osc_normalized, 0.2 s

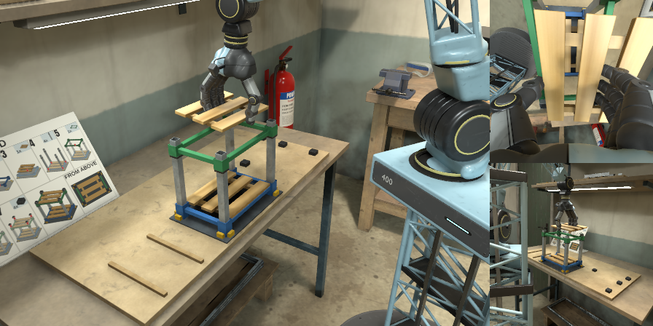R 432 -398 315, 5 -8 -99, 49 -86 10, 95, tips 0 -61 176, 30 58 178, 0 58 178, -30 58 178. Base. Camera 831 585 718, -36 -81 -47, -91 41 -2

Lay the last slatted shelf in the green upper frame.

[0.044, 0.148, -0.057, 0.063, 0.060, 0.043, -0.05, 0.000, 0.000, 0.000, 0.000, 0.000, 0.000, 0.000, 0.000, 0.000, 0.000, 0.000, 0.000, 0.000, 0.000, 0.000]
